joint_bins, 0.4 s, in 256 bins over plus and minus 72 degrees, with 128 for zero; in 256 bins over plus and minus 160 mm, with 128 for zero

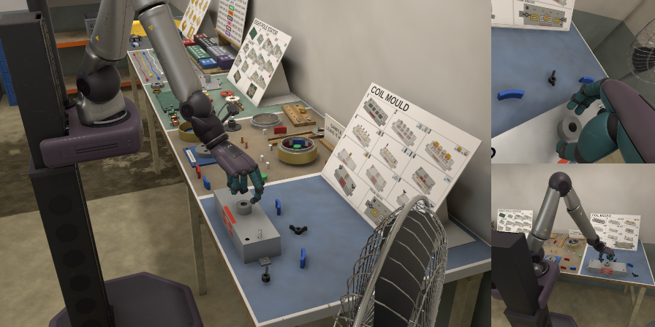R joints 51 31 -4 121 -13 -10 17, 344 -362 96, 4 1 -100, 56 -83 1, 47, tips 15 16 124, 23 78 126, 6 78 126, -10 41 65, -22 40 59. Torso joints 694. Base. Camera 46 -1335 706, 26 85 -46, 95 -32 -4

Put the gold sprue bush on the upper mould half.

90 126 115 134 146 126 124 126 128 128 128 128 128 128 128 128 128 128 127 129 128 128 128 128 128 128 128
